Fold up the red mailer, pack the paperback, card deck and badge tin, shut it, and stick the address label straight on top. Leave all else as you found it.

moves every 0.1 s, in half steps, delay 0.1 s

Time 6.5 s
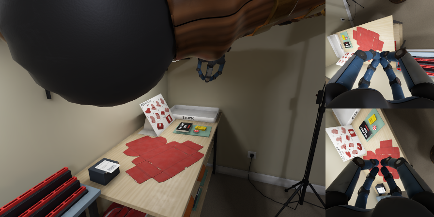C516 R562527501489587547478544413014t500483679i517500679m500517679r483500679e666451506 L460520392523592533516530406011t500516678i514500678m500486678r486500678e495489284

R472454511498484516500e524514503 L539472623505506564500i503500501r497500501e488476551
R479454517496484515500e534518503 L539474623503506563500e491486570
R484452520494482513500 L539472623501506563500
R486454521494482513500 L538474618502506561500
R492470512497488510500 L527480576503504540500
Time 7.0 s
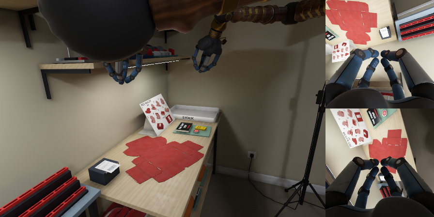C516 R555514505471587541487538409014t500483679i517500679m500517679r483500679e676452506 L467514426470590533491532406014t500517679i517501679m500484678r483501679e492481302

R499488502 L513488527
hold
R496496491 L498496493504500501500
hold
hold
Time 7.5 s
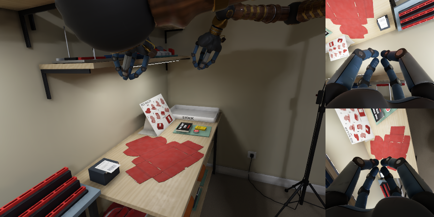C516 R554512505469586540488538408014t500483679i517500679m500517679r483500679e677452506 L468513429465587535488533406014t500517679i517500679m500484678r483500679e493481304

hold
R506500500
R507498498 L506496500
R505498497
hold
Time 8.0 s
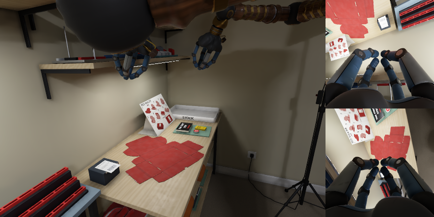C516 R555513506469586540488538408014t500483679i517500679m500517679r483500679e678452506 L469513430464587535488533406014t500517679i517500679m500484678r483500679e493481305

hold
hold
hold
R501500496 L502502499
R503506497e492510500 L503508497e500506506
R503514497e492518500 L501514496e498514506
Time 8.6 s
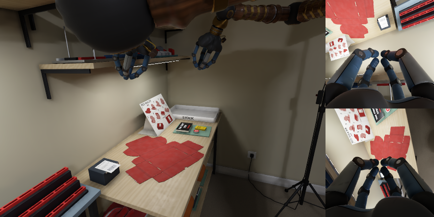C516 R555513506469586540488538408014t500483679i517500679m500517679r483500679e678453506 L469513430465587535488533406014t500517679i517500679m500484678r483500679e493482305

R501520496e492526500 L501520496e500522506
R501526498e492532500 L501524498e500528506
R501532498e492536500 L501530498e500534506
R501538496e492542500 L501538496e500542506
R501540496e492546500 L501542496e500544506
